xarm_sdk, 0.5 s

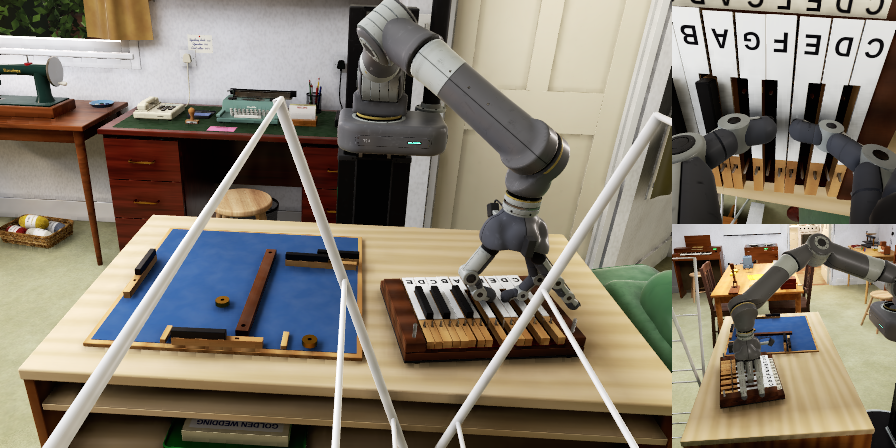R 705 208 46, 0 -5 -100, -15 99 -5, 11, tips 0 -19 158, 30 126 155, 0 15 160, -30 126 156. Base. Camera 1553 -67 570, -91 -3 -42, -4 100 3
arm.set_servo_cartesian([704.5, 208.4, 46.4, -176.9, -0.3, -171.6])
arm.set_gripper_position(59)
arm.move_thumb(0.0, -18.9, 158.3)
arm.move_index(30.3, 126.3, 155.3)
arm.move_middle(0.0, 14.9, 160.1)
arm.move_ring(-30.3, 126.2, 155.6)
base.move(0.0, 0.0, 0.0)

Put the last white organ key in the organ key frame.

arm.set_servo_cartesian([703.1, 207.1, 60.0, -176.9, -0.3, -172.3])
arm.set_gripper_position(86)
arm.move_thumb(0.0, -20.1, 158.2)
arm.move_index(30.3, 126.4, 155.2)
arm.move_middle(0.0, 18.6, 161.0)
arm.move_ring(-30.3, 126.2, 155.7)
base.move(-0.1, 0.0, 0.0)
